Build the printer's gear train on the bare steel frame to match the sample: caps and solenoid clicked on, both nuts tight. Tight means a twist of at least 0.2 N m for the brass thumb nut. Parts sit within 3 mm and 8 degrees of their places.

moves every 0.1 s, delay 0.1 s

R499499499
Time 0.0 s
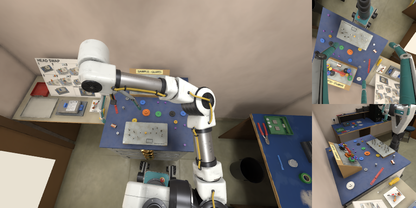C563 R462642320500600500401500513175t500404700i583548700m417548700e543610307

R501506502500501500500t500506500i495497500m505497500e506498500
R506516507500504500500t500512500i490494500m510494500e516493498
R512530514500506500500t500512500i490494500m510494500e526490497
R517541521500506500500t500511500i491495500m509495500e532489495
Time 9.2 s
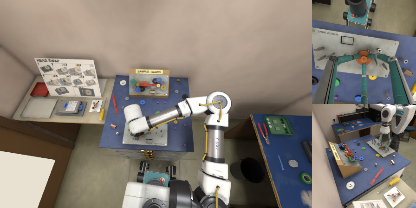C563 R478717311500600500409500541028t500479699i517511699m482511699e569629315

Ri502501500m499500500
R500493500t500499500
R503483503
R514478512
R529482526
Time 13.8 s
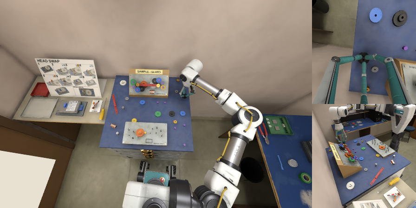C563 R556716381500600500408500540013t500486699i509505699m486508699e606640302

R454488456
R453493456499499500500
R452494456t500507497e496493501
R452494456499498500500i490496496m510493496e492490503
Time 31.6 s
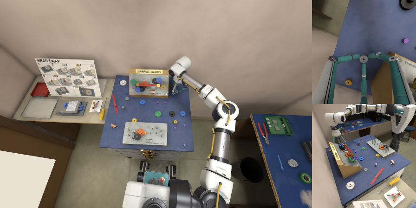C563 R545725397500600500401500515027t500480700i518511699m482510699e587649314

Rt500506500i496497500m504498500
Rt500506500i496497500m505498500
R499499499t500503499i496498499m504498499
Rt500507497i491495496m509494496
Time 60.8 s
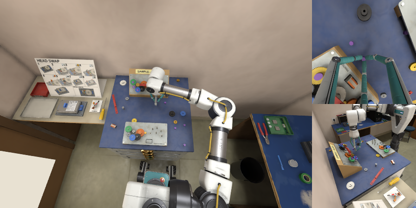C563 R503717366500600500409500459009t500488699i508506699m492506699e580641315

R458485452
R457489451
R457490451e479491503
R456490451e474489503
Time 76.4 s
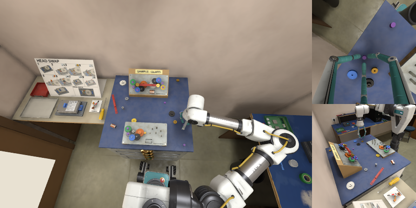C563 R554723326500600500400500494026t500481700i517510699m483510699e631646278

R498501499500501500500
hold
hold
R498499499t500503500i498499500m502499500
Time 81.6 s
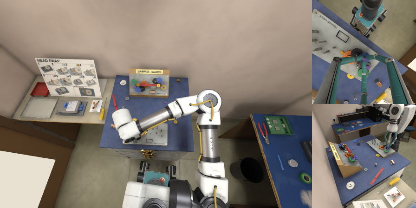C563 R468712302500600500400500495008t500491699i510506699m490506699e558627315

hold
hold
Rt500503499i494497498m505498498
Rt500500499i500499500m501500500
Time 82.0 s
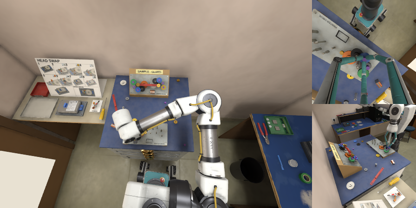C563 R468712302500600500400500495009t500491699i510507699m489506698e558627315

Rt500499500i501500500m500501500
Rt500498500i502501500m499501500
Rt500498500i502501500m498501500
Rt500497500i502501500m498501500
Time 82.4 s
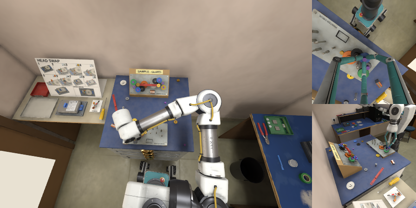C563 R468712302500600500400500495013t500489699i512507699m488507699e558627315

Rt500497500m498501500
Rt500497500m499500500
R499497499t500497500
R499492499
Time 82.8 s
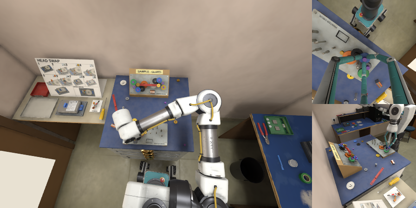C563 R468712302500600500400500495018t500485699i513508700m486508699e558627315

R499486499m500500501
R499481499i501500500
R499482499
hold
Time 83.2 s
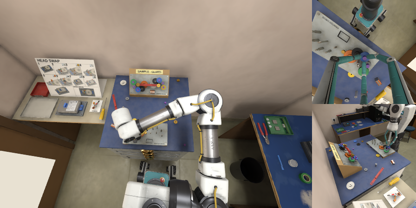C563 R468708302500600500400500495019t500484699i514508700m486508700e559624314

R498495499
hold
hold
hold
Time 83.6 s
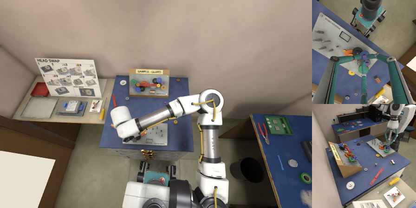C563 R468706302500600500400500495020t500484699i514508700m486508700e558624314

B500502500
B499508500
B498517500
B497527500
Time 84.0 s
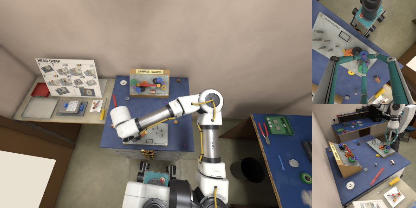C563 R466706303499600500400499495020t500484699i514508700m486508700e555624315

B496536500
B494544500
B493550500
B493556500
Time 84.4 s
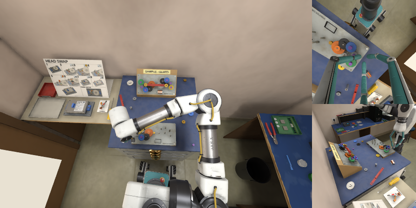C563 R465706303500600500400500495020t500484699i514508700m486508700e554624315

B493561500
B492565500
B492568500
B491570500
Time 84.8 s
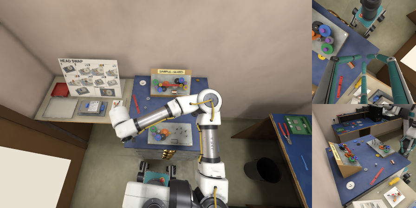C563 R466706303500600500400500495020t500484699i514508700m486508700e555624315

B491570500
B492569500
B492567500
B492564500
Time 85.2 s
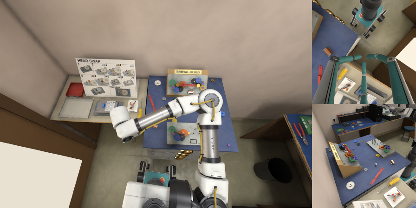C563 R468706302500600500400500495020t500484699i514508700m486508700e558624314

B492560500
B493554500
B494547500
B496540500
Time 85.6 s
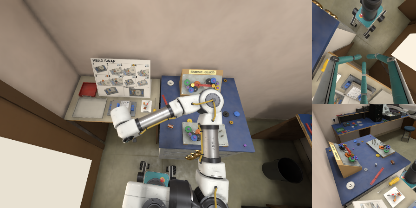C563 R469706302500600500400500495020t500484699i514508700m486508700e560624314

R503499499 B496532500
B497523500
B498514500
hold
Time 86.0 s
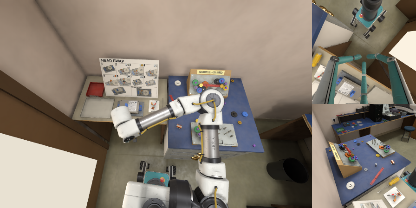C563 R470706302501600500400501495020t500484699i514508700m486508700e562624314

hold
hold
hold
hold
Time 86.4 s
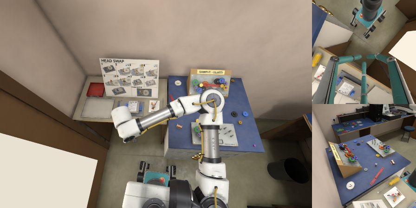C563 R469706302500600500400500495020t500484699i514508700m486508700e559624314

hold
R499499499
R499498499e501502500
Re502505501
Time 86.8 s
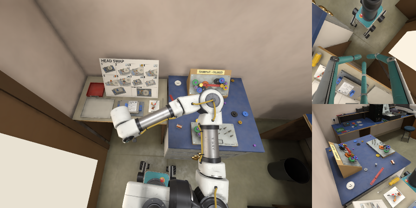C563 R468705302500600500400500495020t500484699i514508700m486508700e559623314

Re501509502
Re502511503
Re502514504
R499498499e501514504
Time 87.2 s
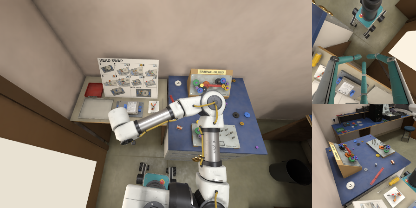C563 R468700297500600500400500495020t500484699i514508700m486508700e558621310

Re501516505
R499499499e500514504
Re500515505
hold
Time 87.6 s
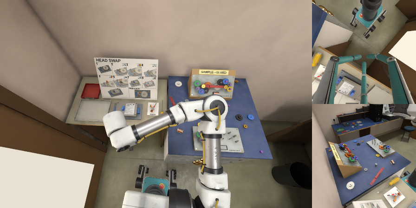C563 R466691288500600500400500495020t500484699i514508700m486508700e557617302

R499500499e500511504
hold
hold
hold
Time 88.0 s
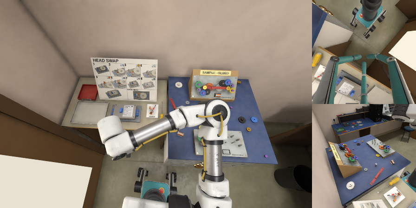C563 R466686283500600500400500495020t500484699i514508700m486508700e556615298

hold
hold
hold
R505493506500501500500t500495501i504502500m496503500
